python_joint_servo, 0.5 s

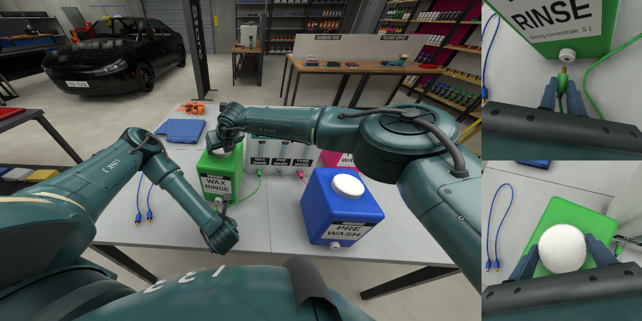R joints 98 -18 -109 56 -92 47 36, 532 243 228, 40 41 -82, 71 -70 0, 79. L joints 77 27 -132 120 -154 101 110, 378 218 41, 58 48 -66, 12 -85 -51, 17. Torso joints 472. Base. Head 18 42. Camera 109 26 587, 71 23 -67, 31 -95 0
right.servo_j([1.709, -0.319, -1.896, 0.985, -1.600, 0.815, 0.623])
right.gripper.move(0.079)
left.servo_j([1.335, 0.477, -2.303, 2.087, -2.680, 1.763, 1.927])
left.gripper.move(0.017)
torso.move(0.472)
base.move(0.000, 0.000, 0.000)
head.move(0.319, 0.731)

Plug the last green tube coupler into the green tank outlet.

right.servo_j([1.712, -0.320, -1.896, 0.989, -1.600, 0.816, 0.628])
right.gripper.move(0.069)
left.servo_j([1.351, 0.483, -2.295, 2.041, -2.680, 1.719, 1.892])
left.gripper.move(0.001)
